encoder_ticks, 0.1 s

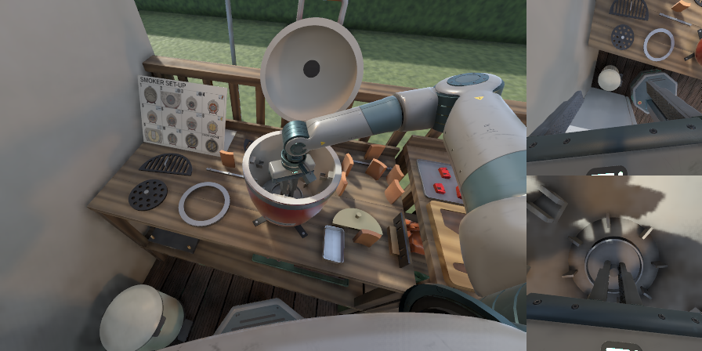R joints 85 37 -110 115 -104 71 -104, 510 -159 103, 0 1 -100, -11 99 1, 17. L joints -18 131 29 95 129 -90 23, 515 448 552, 0 0 -100, 0 -100 0, 128. Torso joints 726. Base. Head -9 52. Camera 129 -11 724, 61 -10 -79, -16 -99 0
3015,2464,799,3362,864,2856,860,17,1838,3538,2375,3133,3513,1020,2305,128,726,0,0,2048,1941,2639

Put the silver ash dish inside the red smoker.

2998,2460,793,3350,846,2845,859,0,1838,3538,2375,3133,3513,1020,2306,128,726,0,0,2048,1942,2639
